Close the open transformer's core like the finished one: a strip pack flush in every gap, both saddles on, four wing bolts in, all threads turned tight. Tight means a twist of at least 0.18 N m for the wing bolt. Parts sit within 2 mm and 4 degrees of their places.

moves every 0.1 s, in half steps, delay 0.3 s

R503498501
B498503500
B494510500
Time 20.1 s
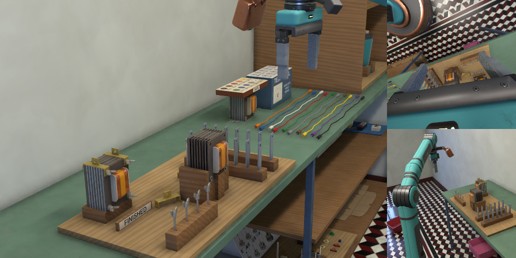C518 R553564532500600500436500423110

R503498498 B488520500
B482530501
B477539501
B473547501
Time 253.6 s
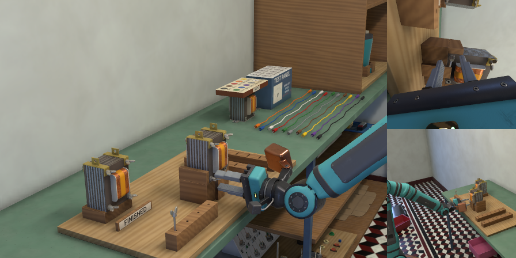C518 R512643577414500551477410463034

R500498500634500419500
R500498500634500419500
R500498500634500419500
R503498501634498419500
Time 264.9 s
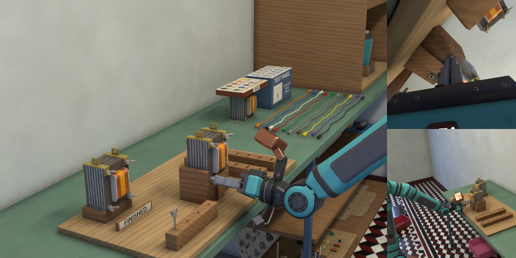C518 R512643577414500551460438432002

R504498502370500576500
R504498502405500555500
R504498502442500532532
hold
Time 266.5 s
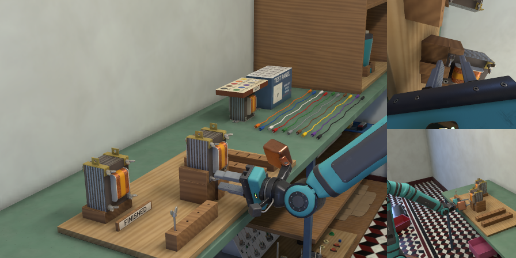C518 R512643577414500551473415455034

R500498500635500421500
R500498500635500421500
R500496500634500419500
R502496499634500419500
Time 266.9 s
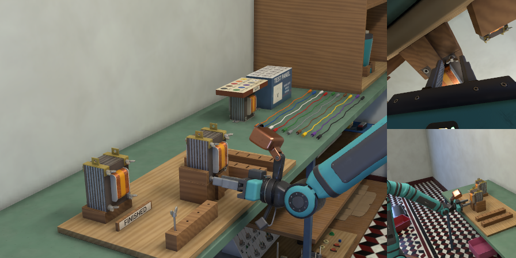C518 R512643577414500551449482416034

R502496499627500423500
R502498499594500443500
hold
hold
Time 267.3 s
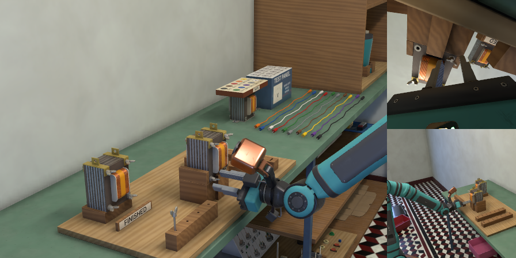C518 R512643577414500552459561432034

hold
hold
hold
R503496501500500500495
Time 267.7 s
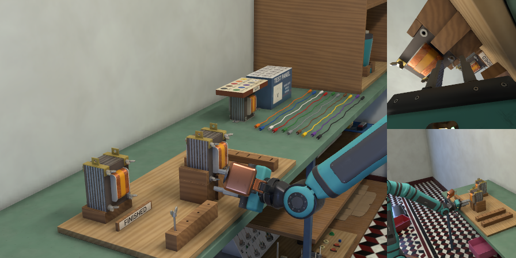C518 R512643577414500552473586456034

hold
R503496501500500500471
hold
hold
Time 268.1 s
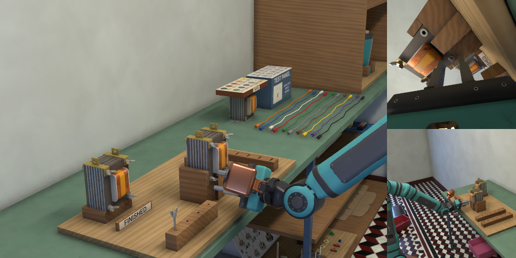C518 R512643577414500552474586457029

hold
R503496501493500504500
R503496501461500524500
R503496501423500547500
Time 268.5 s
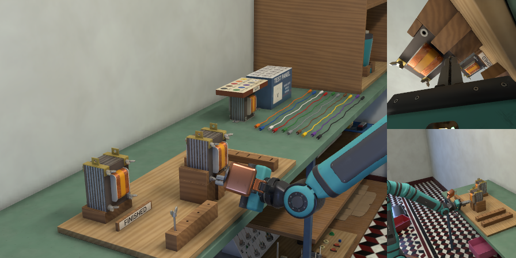C518 R512643578414500552474586456002

R503496501391500567500
R503496501376500577500
R503496501368500580500
R503496501366502581500
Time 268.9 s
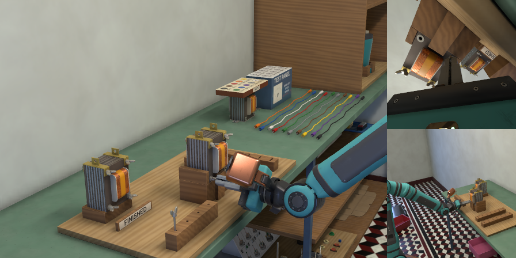C518 R512643577414501551460563433002

R503496501366502581500
R503496501366502581500
R503496501366502581500
R503496501365502579500
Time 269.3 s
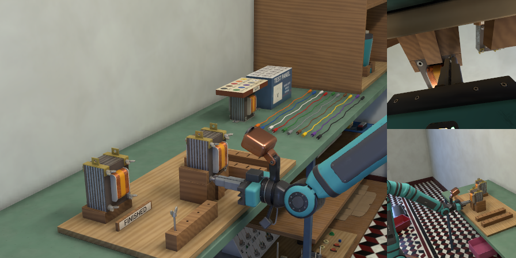C518 R512643577414500551449496414002

R504496502365500579500
R504496502365500579500
R504496502365500579500
R504496502372502575500
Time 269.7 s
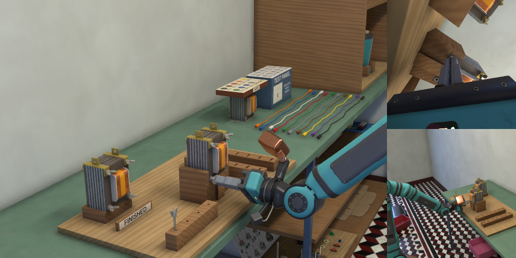C518 R512643577414500551467423445002

R504498502406502557500
R504498502443502534532
hold
hold
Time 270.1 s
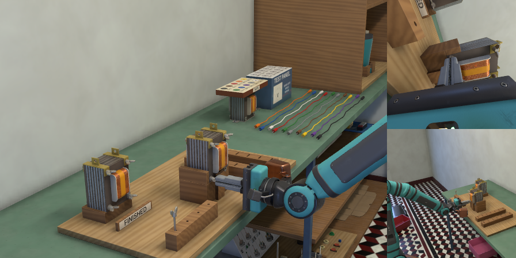C518 R512643577414500551510402516002

hold
R502498499507500496500
R503498498541500475500
R503498498579500453500
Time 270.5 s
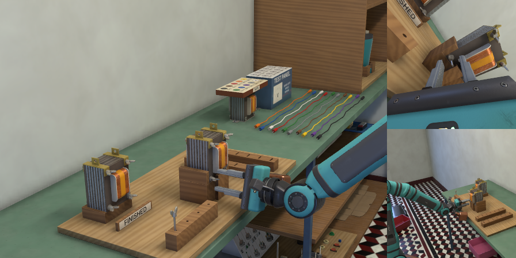C518 R512643578414500552516405527034

R503496498610500435500
R504496499625500425500
R504498499632500420500
R504498499634500419500
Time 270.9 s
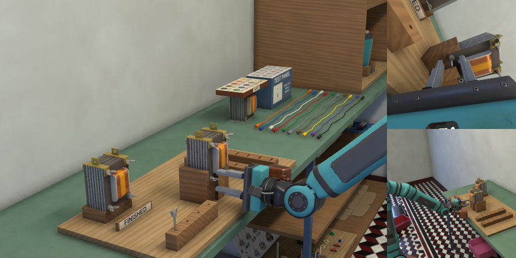C518 R512643577414500552502400504034

R502498499635500421500
R502498499635500421500
R500498500635498421500
R498498501634500419500
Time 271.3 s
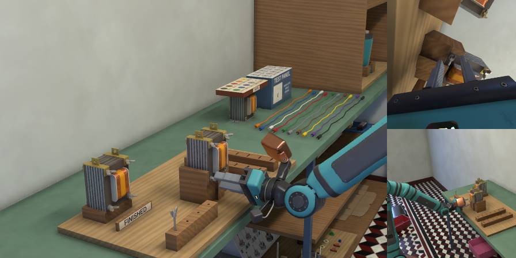C518 R512643577414500552464428441034

R498496501634500419500
R500496500634500419500
R502496499634500419500
R503498501627498423466
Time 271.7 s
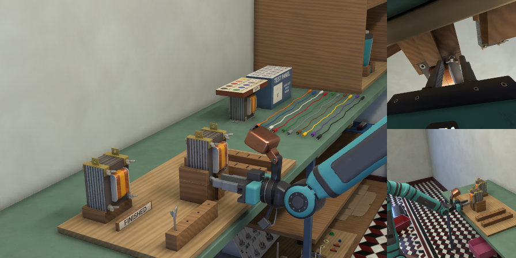C518 R512643577414500552448503414034

R503498501593498444500
R503498501555498467500
hold
R503496501502500499500
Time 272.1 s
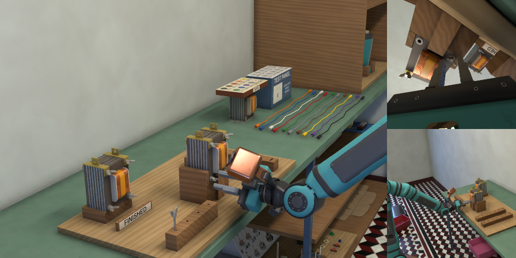C518 R512643577414500552469580448005

R503496501464500522500
R503496501427500545500
R503496501396500564500
R503496501381502571500
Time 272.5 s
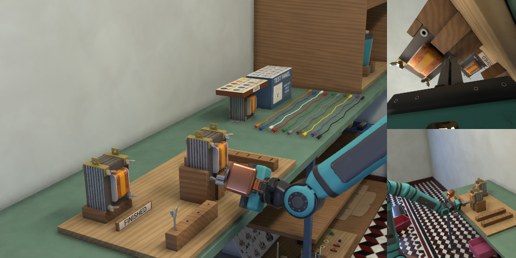C518 R512643577414500551474585455002

R503496501376502574500
R503496501375502575500
R503496501373502577500
R503496501373502577500
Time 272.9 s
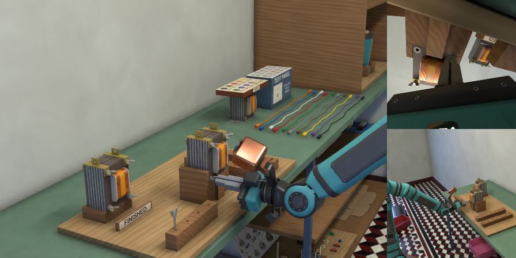C518 R512643577414500551454540421002

R503496501373502577500
R503496501373502577500
R504496502373500577500
R504496502380500572500
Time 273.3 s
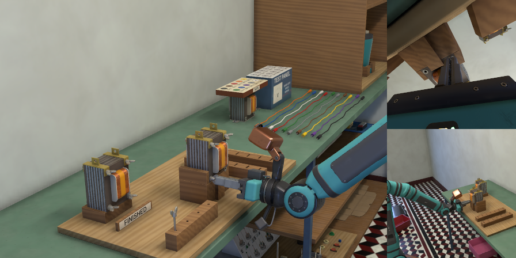C518 R512643577414500551453463420002

R504496502411500553500
hold
hold
hold
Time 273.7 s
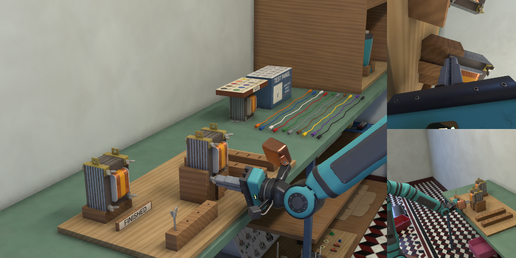C518 R512643577414499551479409464002

hold
hold
R504498502497502502514
hold
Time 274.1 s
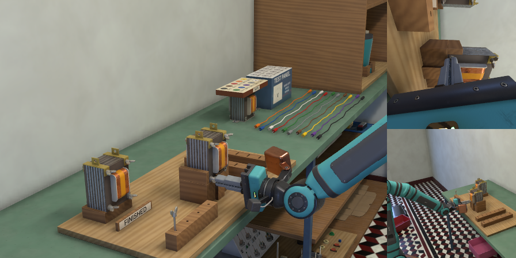C518 R512643577414500551487403478002

hold
hold
R503498498
R519496485502498496500
R535494469508494490500
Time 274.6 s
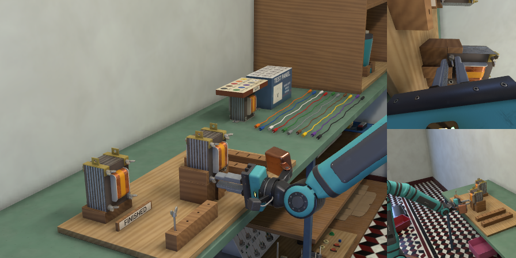C518 R512643578414500552488403479016

R532488447521486471500
R517480428534476450500
R494476424544470436500
R479474427551464429500
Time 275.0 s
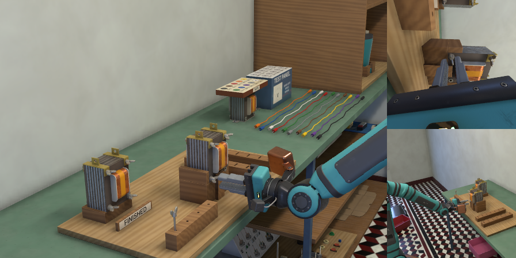C518 R515643574413502550484405475016

R472476434553460428500
R472478441552458431500
R478482450546462442500
R483484461535468455500
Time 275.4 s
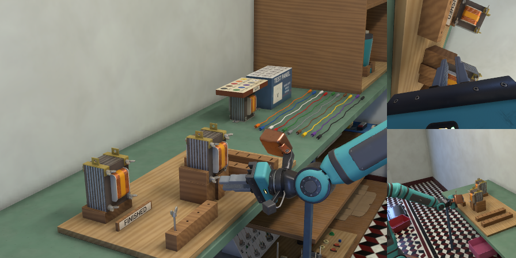C518 R514640564410520539462421452016

R487486470529472464500
R488488475525476469500
R488488475526474468500
R485486471529468464500
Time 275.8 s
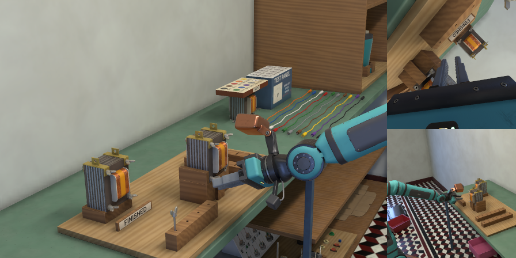C518 R510638557413539529453449428016

R484486465532462459500
R479484459536452454500
R479482454540444449500
R476482454542438445500
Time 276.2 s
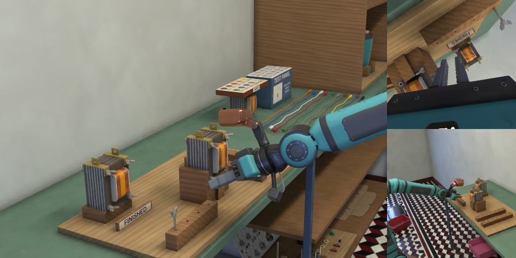C518 R508636553417551523457469415016

R476480454542434445500
R476480454539430444500
R476480454537428444500
R477480452533426446500
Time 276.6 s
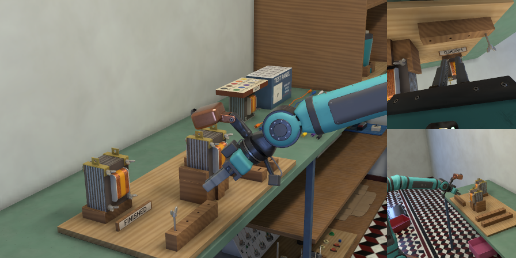C518 R504634547429569513479498402016

R475480452531424445500
R474480448526422446500
R471478447525420447500
R468478442520420448500
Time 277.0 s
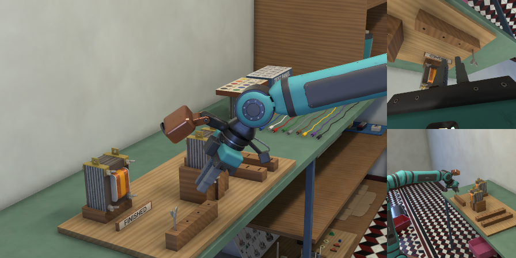C518 R500632539449586506520518404016

R467478440516420448500
R457500447511430452500
R447528461505444458500
R451554478502464467500
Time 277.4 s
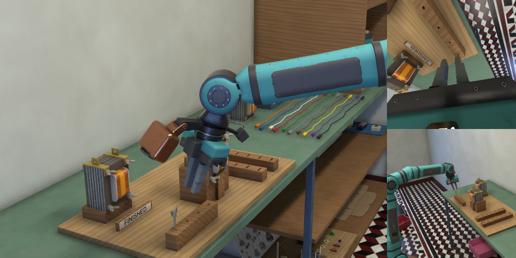C518 R495629531474596502563518424016

R466562492499480477500
R484548498498492487500
hold
R500510500
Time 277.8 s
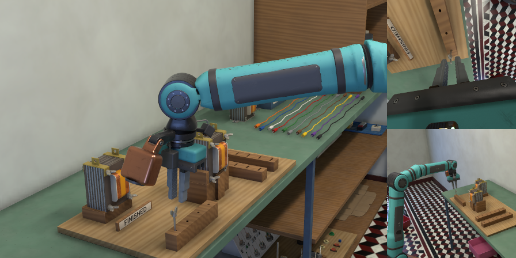C518 R487633525495600501585504447016

hold
hold
hold
R503498501
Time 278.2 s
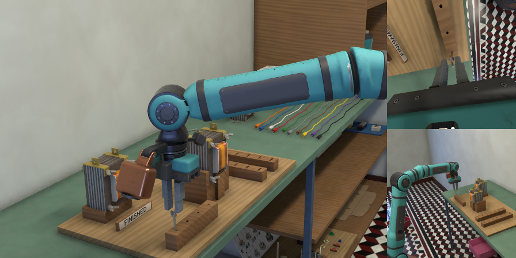C518 R486638525500600500586500449016

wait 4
R504496502500500500484
hold
hold
R503498501
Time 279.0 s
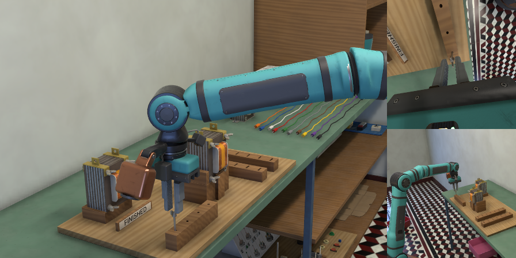C518 R486638525499600500586500449016

R503488501
R503466501
R507436503501500502500
R514406510502502506500
R531396525504502517500
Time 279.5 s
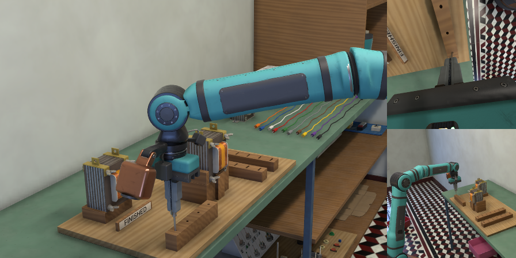C518 R486638525500600500586500449002

R561418551505498533500
R587448571509494549500
R607480582517490564500
R614502582524488571500
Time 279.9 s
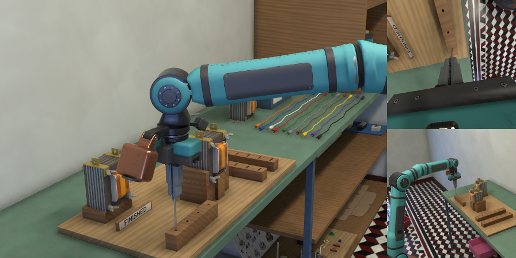C518 R487627526497600500585503448002

R617520580533486577500
R620532581539484582500
R617542580547484584500
R614548579553486582500
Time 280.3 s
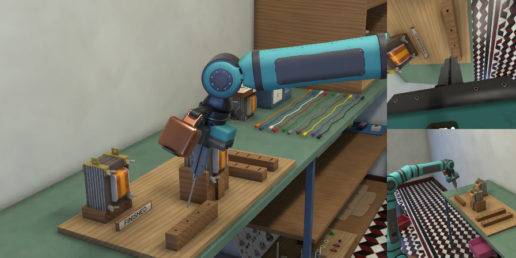C518 R501622538469595506583530453002

R606552581559492576500
R597556579563494571500
R591558581564500565500
R586558587567504559500
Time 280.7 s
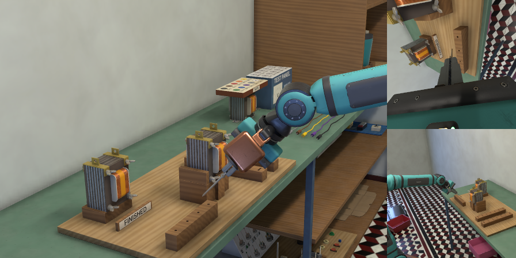C518 R520628552427565522560576474002

R585554600565512553500
R572546613558518543500
R553536614546522532500
R522522594530518519500
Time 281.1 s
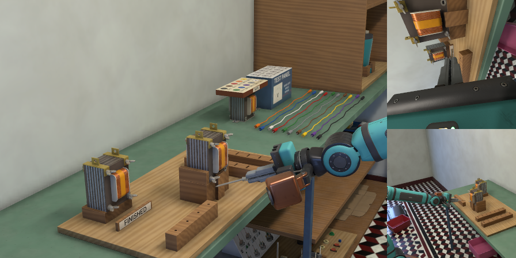C518 R532636562412531534533594499002

R497510567
R489502537
hold
hold
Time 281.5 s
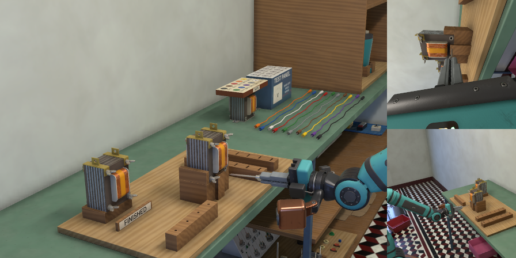C518 R541643579412503547516596523002

R499496503
hold
R500498500
hold
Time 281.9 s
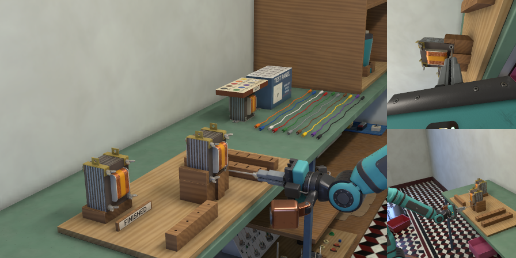C518 R539643584413501549515596525002

hold
R501498497
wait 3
R497498499502504503500
R494498502503508505500
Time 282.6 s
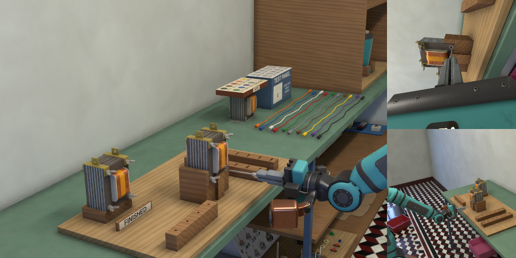C518 R539643584413501549515596525002

R489500505503508505500
R487498506
R492498506
hold
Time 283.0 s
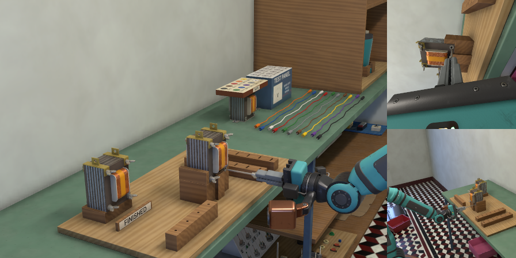C518 R538643584414499551514596526002

hold
R500498500
hold
hold
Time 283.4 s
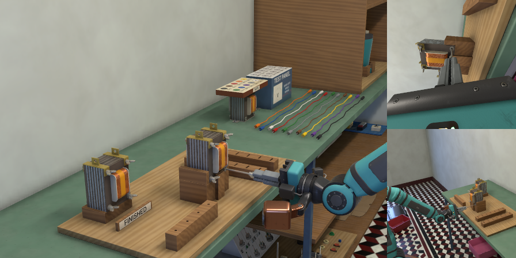C518 R537643585415498553514596526002

hold
R493498504
R483498511
R467498520
R454498529
R446496532
R443496534
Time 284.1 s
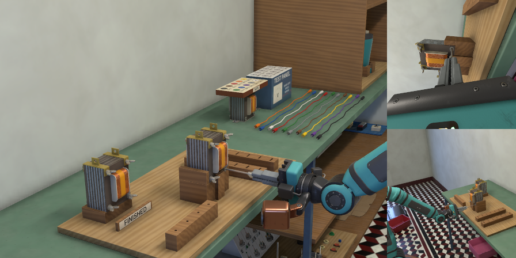C518 R536643585415498553514596526002

R450496529
R459498525
R471496517
R482498512
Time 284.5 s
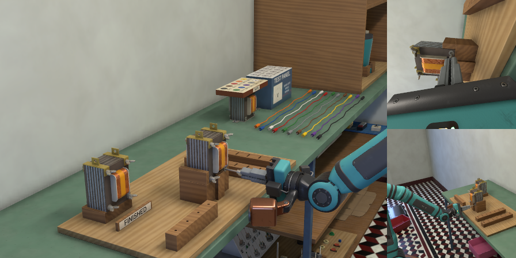C518 R528643590415498553514596526002

R490496507
R495496503
hold
hold
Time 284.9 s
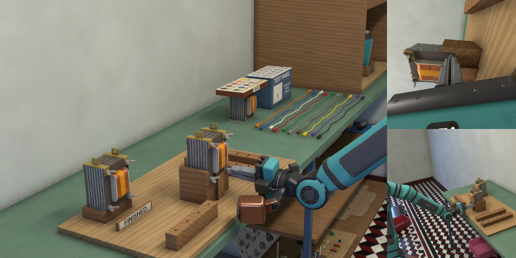C518 R522643593415498553514596526003

R498498501461500524500
R498500501421500547500
R498500501386500568500
R498500501371500578500
R498498501368500580500
